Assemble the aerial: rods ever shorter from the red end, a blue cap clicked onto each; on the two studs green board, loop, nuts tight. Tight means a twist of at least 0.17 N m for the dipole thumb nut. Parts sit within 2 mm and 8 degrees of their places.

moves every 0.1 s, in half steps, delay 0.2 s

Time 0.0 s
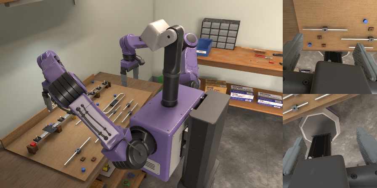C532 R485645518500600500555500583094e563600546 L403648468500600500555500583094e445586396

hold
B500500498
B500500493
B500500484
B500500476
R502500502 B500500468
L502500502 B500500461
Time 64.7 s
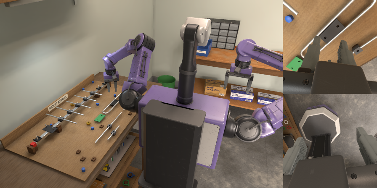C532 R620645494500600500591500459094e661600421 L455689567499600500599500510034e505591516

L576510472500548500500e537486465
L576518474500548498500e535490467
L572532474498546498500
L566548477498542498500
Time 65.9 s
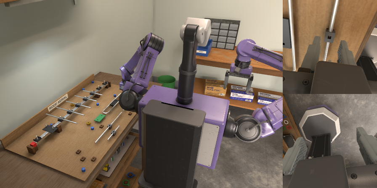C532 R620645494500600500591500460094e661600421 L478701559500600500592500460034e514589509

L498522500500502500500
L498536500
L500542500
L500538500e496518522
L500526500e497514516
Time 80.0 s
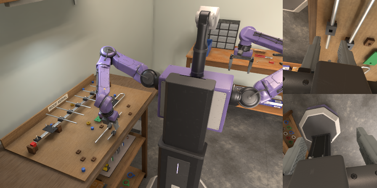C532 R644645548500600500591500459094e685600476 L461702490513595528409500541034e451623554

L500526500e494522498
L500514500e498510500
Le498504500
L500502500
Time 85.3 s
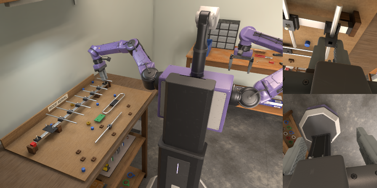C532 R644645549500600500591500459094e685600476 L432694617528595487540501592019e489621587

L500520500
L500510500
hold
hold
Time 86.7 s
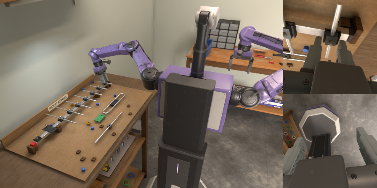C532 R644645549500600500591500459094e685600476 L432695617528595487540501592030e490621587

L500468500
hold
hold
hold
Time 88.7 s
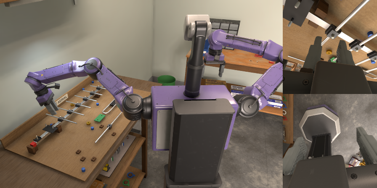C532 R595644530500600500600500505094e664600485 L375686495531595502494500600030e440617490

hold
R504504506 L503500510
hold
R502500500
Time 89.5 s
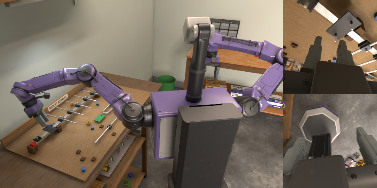C532 R591644527500600500599500510094e663600484 L373686480530595503489501599030e439617482

hold
hold
L514500503500494502500
L533500509500488504500
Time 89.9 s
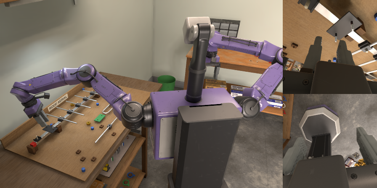C532 R591645527500600500599500511094e662600484 L373686480530595503489501599030e439617482

L564502521498476506500
L591502529497468510500e598468568
L611502535497460512500e620470575
L611502533497458512500e624470564
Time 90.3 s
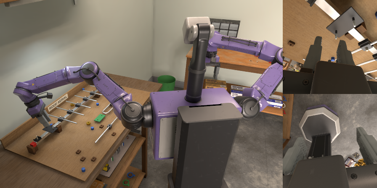C532 R590645527500600500599500511094e662600484 L379687482528596505480500598030e448613489

L582500524496470506500e584454521
L543500511498484502500e534434477
Le493422440
Le476420424
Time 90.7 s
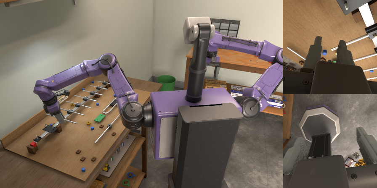C532 R591645527500600500599500511094e662600484 L396687487520598508460500592030e464606495

Le469426414
L500498502500500500500e467434410
Le466444404
Le464454401
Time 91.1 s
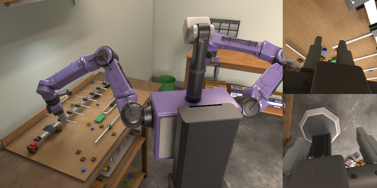C532 R591645527500600500599500511094e662600484 L397687487520598509459500591030e459593482

Le462464399
L512500503498496502504e482468421
L549500516496482506500
L588502527495468508500
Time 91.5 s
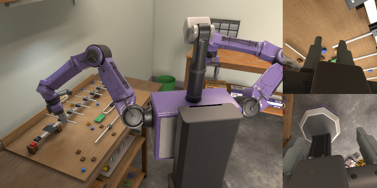C532 R591645527500600500599500511094e662600484 L397687487520598509459500591030e453586465

L613502533493458511500
L621502532493456511500
L621502532493456511500
L619504533491456509500
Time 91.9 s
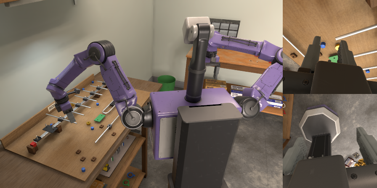C532 R591645527500600500599500511094e662600484 L411688492514599509444500583034e467579467

L619504533491454509500
L621508532491454509500
L621518532491456507500
L615532529490458505500
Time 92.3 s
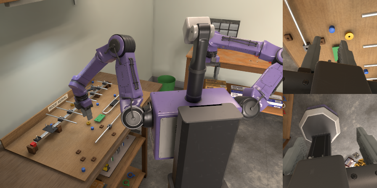C532 R591645527500600500599500511094e662600484 L431688497505600506424500565034e489577472

L596552522490464503500e562520523
L572562518492474503500e528520526
L543560511496484500500
L521544506
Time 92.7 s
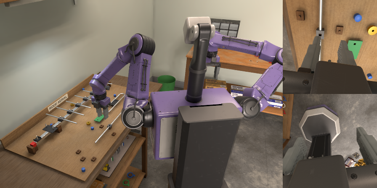C532 R591645527500600500599500511094e662600484 L449694502500600501411500545034e503580475

L506524502
hold
hold
hold
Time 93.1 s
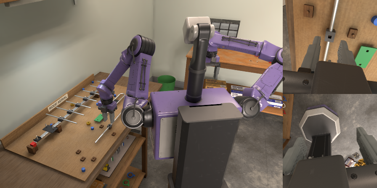C532 R591645527500600500599500511094e662600484 L453701503500600500409500540034e501582478

L500510500
L500524500
L500538500
L500544500
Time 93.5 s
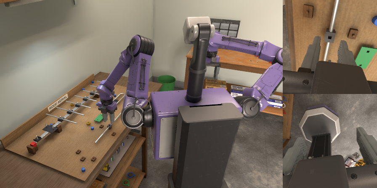C532 R591645527500600500599500511094e663600484 L453703503500600500409500541034e500582479

L500538500
L500526500
hold
L500504500
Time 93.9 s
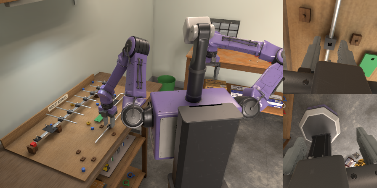C532 R591645527500600500599500511094e663600484 L453709503500600500409500541034e495584483

hold
hold
L500500500500500500466
hold
hold
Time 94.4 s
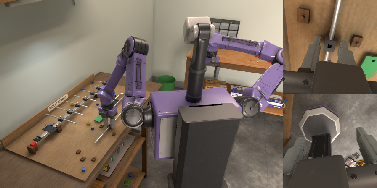C532 R591645527500600500599500511094e662600484 L453710503500600500409500541026e495585483

hold
L500494500
L500484500
L496460498
L492430497500504500500
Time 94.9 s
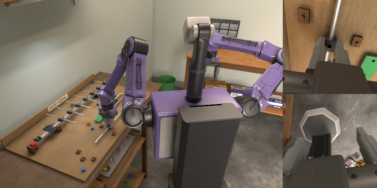C532 R591645527500600500599500511094e662600484 L453709503500600500409500541019e495584482

L475408490500512500500
L452402478498526500500
L429416470498536500500
L413440463498542500500
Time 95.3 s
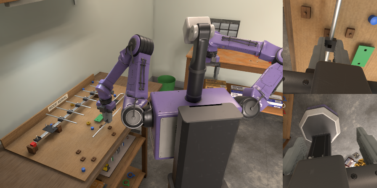C532 R591645527500600500599500511094e662600484 L450696502500600500411500546019e500580475

L407464461500546500500
L405482461500548500500e429492488
L405492461500548502500
L405498461498548502500
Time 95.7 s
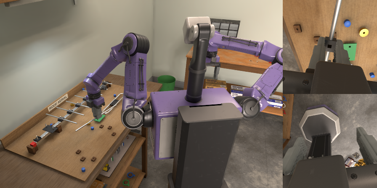C532 R591645527500600500599500511094e663600484 L435687496501600500426500567019e491576470

L405502461498548502500
L405502461500548500500
L404502460500548500500e420510482
L404500460500548502500e429514490
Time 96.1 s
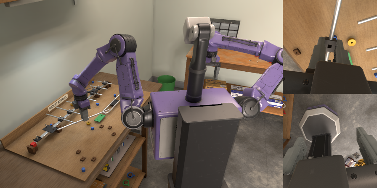C532 R591645527500600500599500511094e663600484 L419687489500600500448500585019e478577468

L404500460500548502500e433518491
L407500461500548502500e435522495
L407500461500548500500e435526493
L407500461500548502500
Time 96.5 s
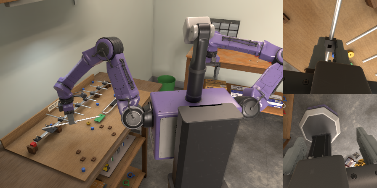C532 R591645527500600500599500511094e663600484 L403687483501600500474500596019e465579465

L407500461500548502500e434528483
L407500461500548502500e437532485
L407500461500546502500e435536485
L407502461500546500500e437542487
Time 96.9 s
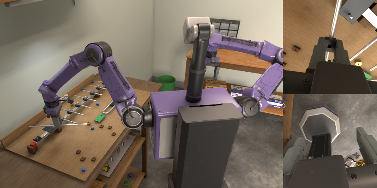C532 R591645527500600500599500511094e663600484 L387687476500600500502500600019e454584463

L409502463500546502500e439542487
L413504465500544502500
L430504472500536502500
L448506478498526502500
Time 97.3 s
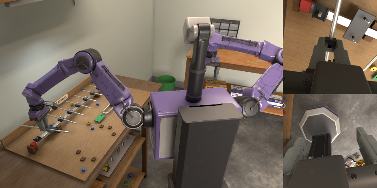C532 R591645527500600500599500511094e663600484 L371688470500600500528500596019e444591460

L469506486498516502500
hold
L496502498500502500500
L500498500
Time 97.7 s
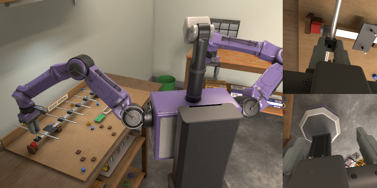C532 R591645527500600500599500511094e663600484 L364689467500600500540500592019e439595458

hold
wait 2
L500510500
L500520500
L500534500
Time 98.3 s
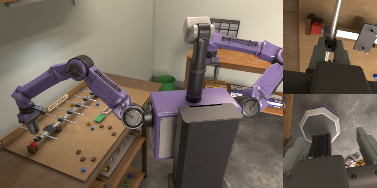C532 R591645527500600500599500511094e662600484 L364689467500600500540500592019e438595458

L500540500500500502500
L500540500
L502536500
L502528500
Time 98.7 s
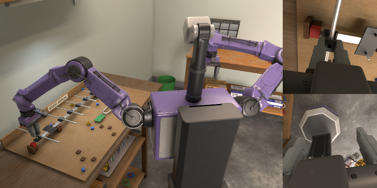C532 R591645527500600500599500511094e662600484 L364695467499600500540500592019e437598458

L502520500
L500512500
hold
hold
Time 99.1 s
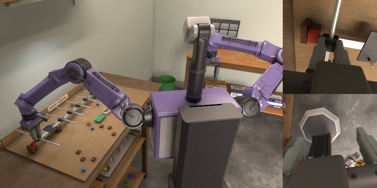C532 R591645527500600500599500511094e663600484 L364699467499600500540501592019e435599459

hold
L500500500500500500511
hold
hold
hold
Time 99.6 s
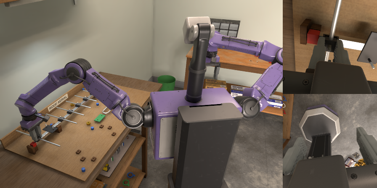C532 R591645527500600500599500511094e662600484 L364699467499600500540501592030e435599459

L502490502
L504472506
L518454527500502502500
L539444557502504506500
L559448588505504508500
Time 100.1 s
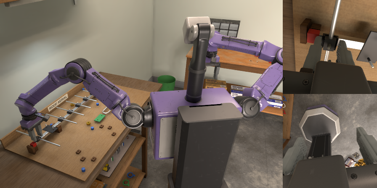C532 R591645527500600500599500511094e662600484 L364697468499600500540501592030e437597459

L573462607505506510500
L579480614505506510500
L582492618505508512500
L582498620505508512500
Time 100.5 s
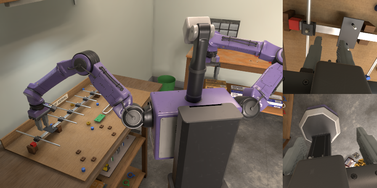C532 R591645527500600500599500511094e662600484 L374689482494600502542501591030e448589465

L582498620507508511500
L582498620507508509500
L582498620507506509500
L580500620507506509500
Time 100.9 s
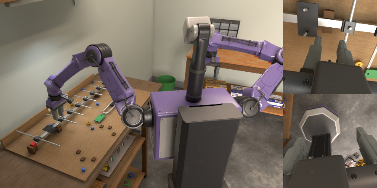C532 R591645527500600500599500511094e662600484 L388688502487599506546501589030e460586473

L582500620507508509500
L582500620507508509500
L582498620507508511500
L582498620507508511500e572520546
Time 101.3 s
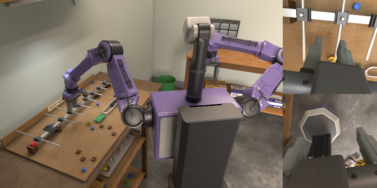C532 R591645527500600500599500511094e662600484 L402688522482598510550501587030e471586481

L582498620509508509500e570524545
L582498620509508509500
L582498620509508509500
L580498620507508509500
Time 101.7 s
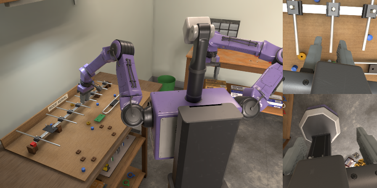C532 R591645527500600500599500511094e662600484 L415688542476596514554501584030e483590489

L582498620509508509500
L582498620509508509500
L582500620509508511500
L582504620509508511500
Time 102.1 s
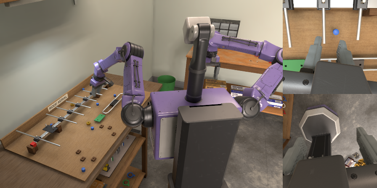C532 R591645527500600500599500511094e662600484 L429688563471594520557500582030e493597495

L582516620509508509500e529564538
L575534608507506507500e515570537
L561558589507506507500
L541568563
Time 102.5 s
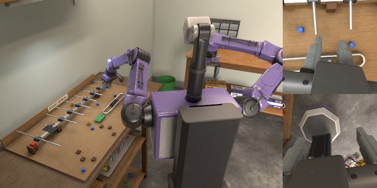C532 R591645527500600500599500511094e663600484 L443689583467591525561500580030e499608502

L523564536
L507544515
hold
hold
